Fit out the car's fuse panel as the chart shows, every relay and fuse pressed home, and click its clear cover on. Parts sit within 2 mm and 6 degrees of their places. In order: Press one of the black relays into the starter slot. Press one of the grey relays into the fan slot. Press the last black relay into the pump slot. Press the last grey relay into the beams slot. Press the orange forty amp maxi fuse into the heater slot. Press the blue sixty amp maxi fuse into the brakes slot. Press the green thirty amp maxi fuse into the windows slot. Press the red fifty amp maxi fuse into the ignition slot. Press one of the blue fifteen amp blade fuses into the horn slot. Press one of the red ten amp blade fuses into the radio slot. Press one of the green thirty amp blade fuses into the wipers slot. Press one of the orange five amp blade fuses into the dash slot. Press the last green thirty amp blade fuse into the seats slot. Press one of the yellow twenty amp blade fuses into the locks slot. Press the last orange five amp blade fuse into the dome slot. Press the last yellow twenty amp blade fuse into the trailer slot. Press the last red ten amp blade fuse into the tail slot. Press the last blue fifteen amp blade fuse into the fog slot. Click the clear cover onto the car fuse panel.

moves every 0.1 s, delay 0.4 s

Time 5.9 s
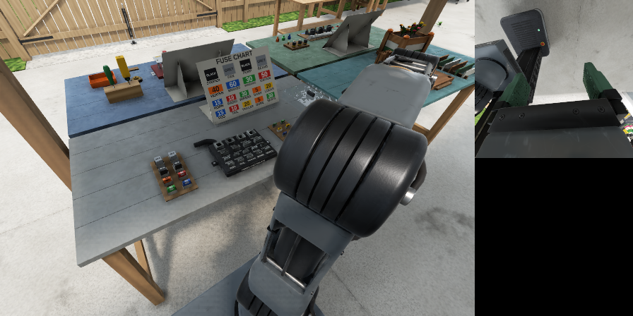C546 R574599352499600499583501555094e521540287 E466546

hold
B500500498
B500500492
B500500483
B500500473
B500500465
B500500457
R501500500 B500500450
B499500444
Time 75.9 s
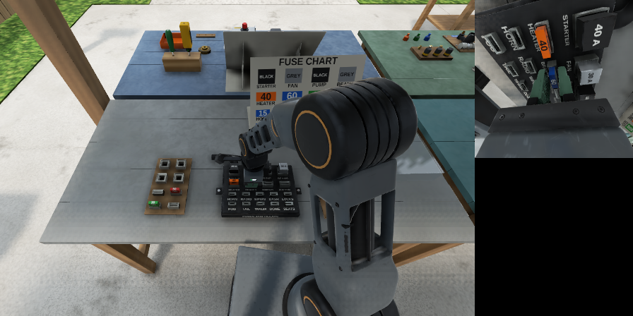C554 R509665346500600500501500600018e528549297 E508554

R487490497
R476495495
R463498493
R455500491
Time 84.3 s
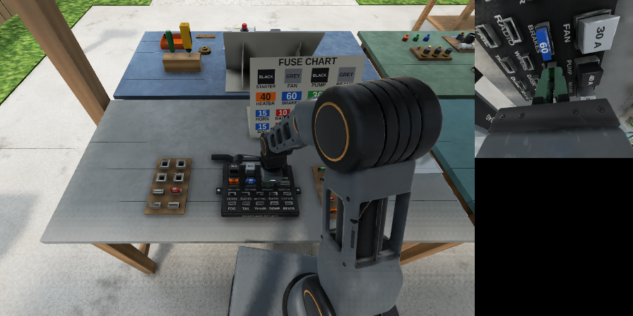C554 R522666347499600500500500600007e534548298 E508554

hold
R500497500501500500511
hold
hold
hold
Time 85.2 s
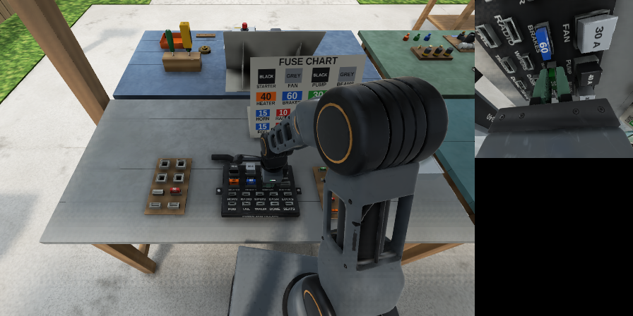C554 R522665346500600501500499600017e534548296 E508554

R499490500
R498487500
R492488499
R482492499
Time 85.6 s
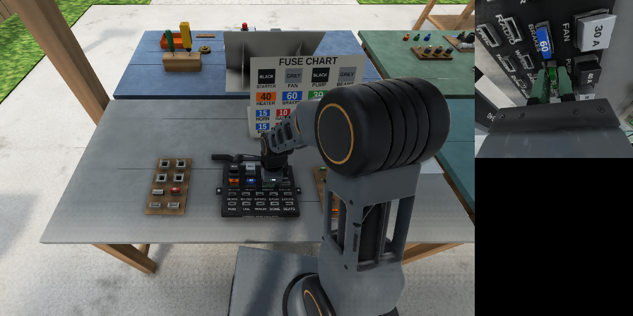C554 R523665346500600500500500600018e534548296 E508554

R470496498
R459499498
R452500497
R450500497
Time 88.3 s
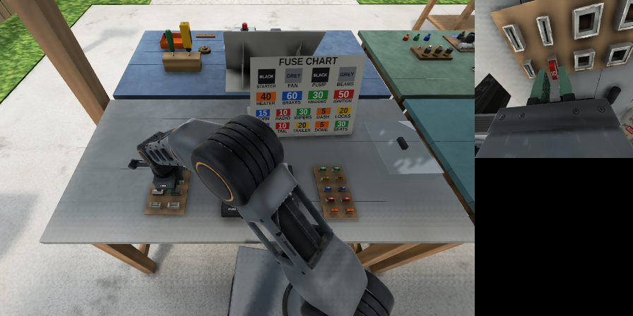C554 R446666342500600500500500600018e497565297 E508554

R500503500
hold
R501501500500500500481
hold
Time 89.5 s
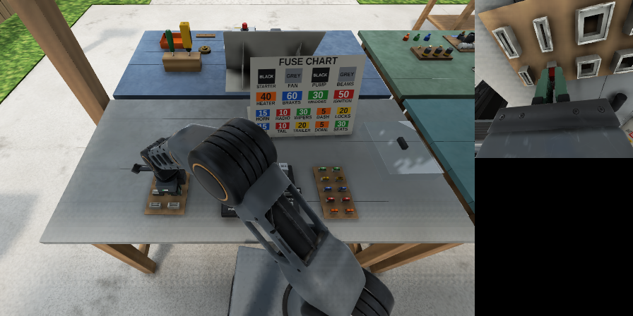C554 R446672342500600500500500600008e496568299 E508554

R500494500
R500488500
R503479500
R507473500
R518470501
R531470501
R543474502
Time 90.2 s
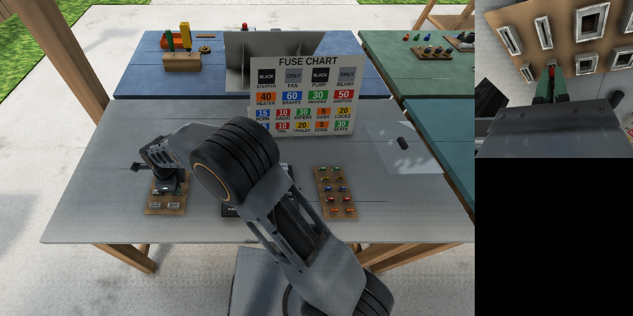C554 R446669342500600500500500600007e496567298 E508554

R551481502500500499500
R554490503
R555496503
R556500503
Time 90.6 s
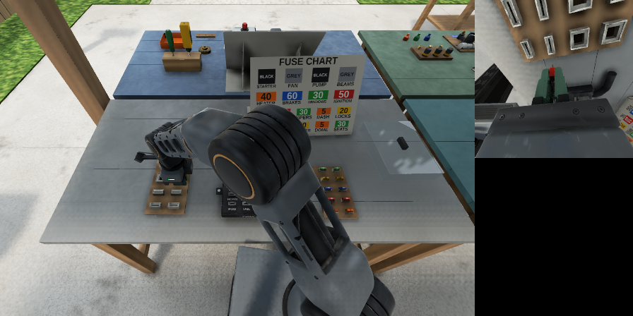C554 R456656342499600500500500600007e504558295 E508554

R555501503
R555500503
R555500503
R555500503
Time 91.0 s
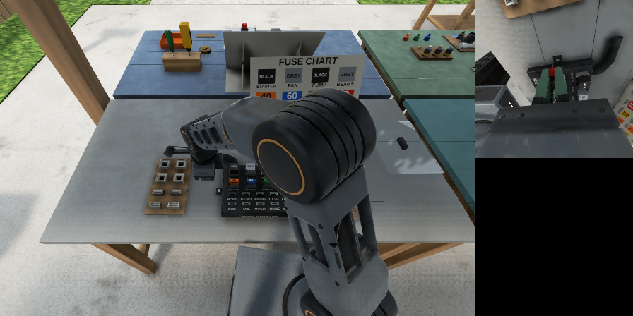C554 R478652343500600500500500600007e517550291 E508554

R555501503
R556502503
R555504503
R551508503
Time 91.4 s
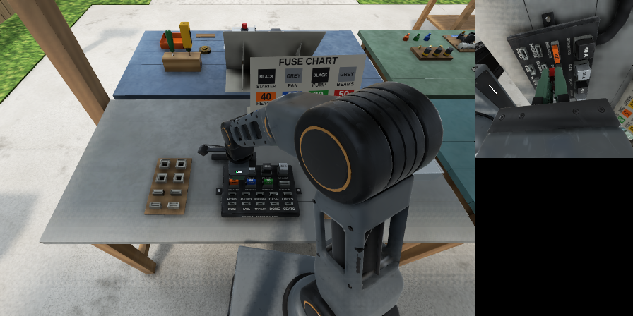C554 R501652344499600500500500600007e527545288 E508554

R545513503
R534515503
R521512502
R510508501
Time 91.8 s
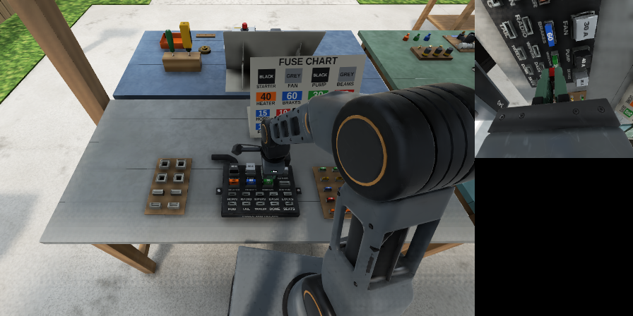C554 R524653345499600500500500600007e536543287 E508554

R503504500
R500502500
hold
hold
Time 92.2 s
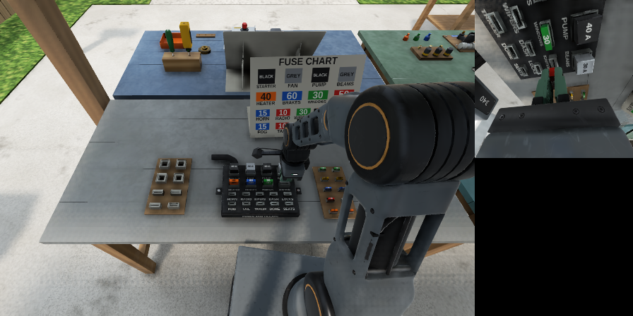C554 R536659346499600499500501600007e540544290 E508554

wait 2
R500504501
R500508500
R500509500
R500508500
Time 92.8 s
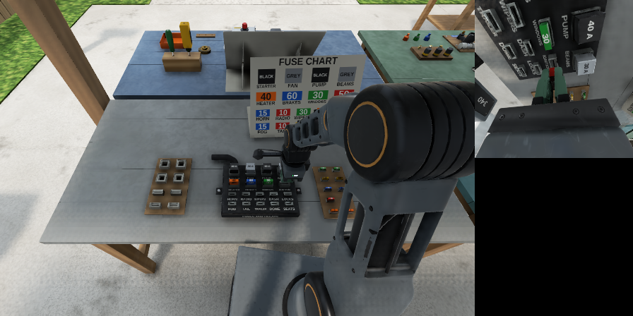C554 R537660346500600500500500600007e540545291 E508554

R500509500
R500511500
R500512500
R500513500
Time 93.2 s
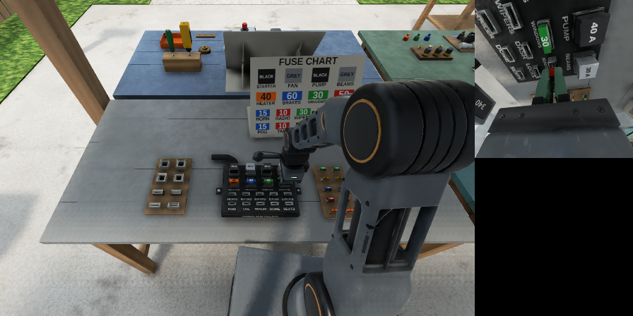C554 R537662346500600500500500600007e540546293 E508554

R500515500
R500517499
R500517499500500499500
R500514499
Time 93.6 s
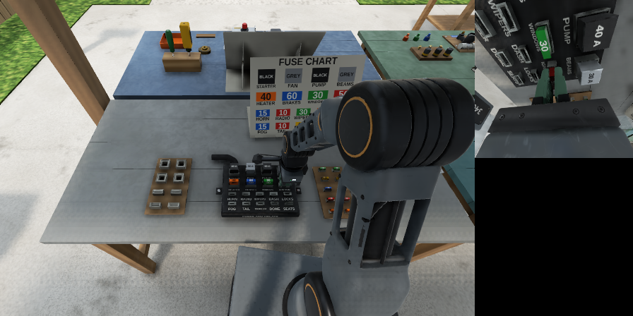C554 R537666346500600500500500600007e540547296 E508554

R500507500
R500500500
R500499500
hold
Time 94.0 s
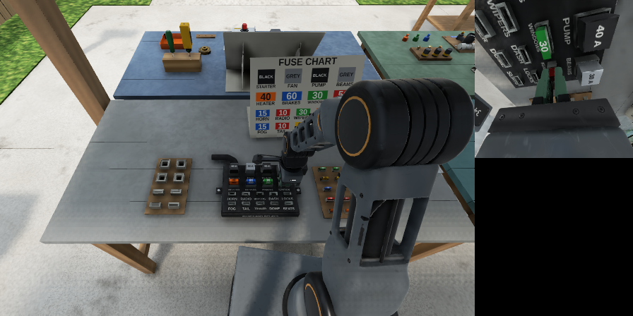C554 R536666347499600500500500600007e540548297 E508554

hold
R500499500500500500511
hold
hold
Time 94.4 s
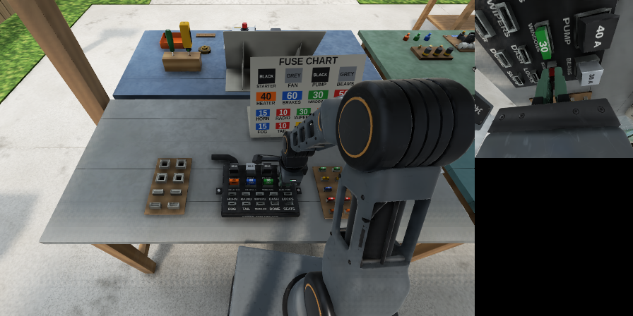C554 R537666346500600500500500600007e540547296 E508554

R500499500
hold
hold
R500498500
R500493500
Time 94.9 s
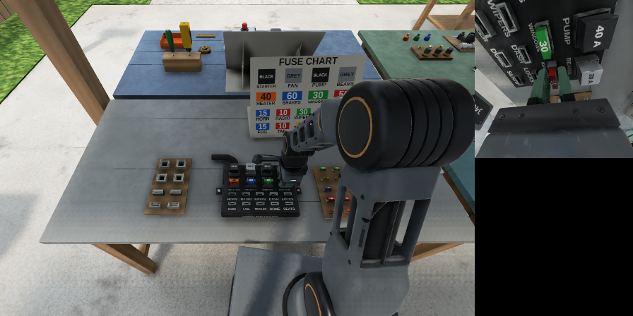C554 R537666346500600500500500600018e540547296 E508554

R501488500
R503484500
R511485499500500500495
R523490499
R536498498
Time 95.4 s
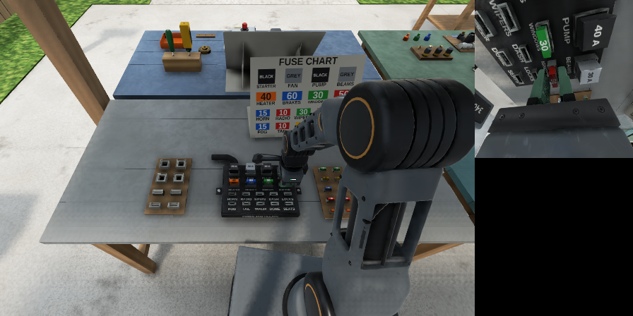C554 R537664346500600500500500600018e540547295 E508554

R546507499
R551515498500500499500
R553520498
R549520498
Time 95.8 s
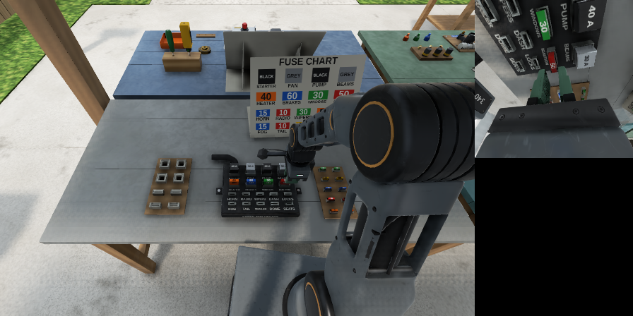C554 R542659346500600500500500600018e542544290 E508554

R540517498
R526512499
R514507500
R506503500
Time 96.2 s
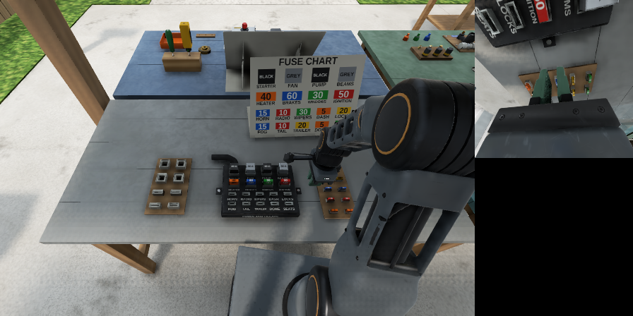C554 R562664345500600500500500600013e551547294 E508554

hold
hold
hold
hold
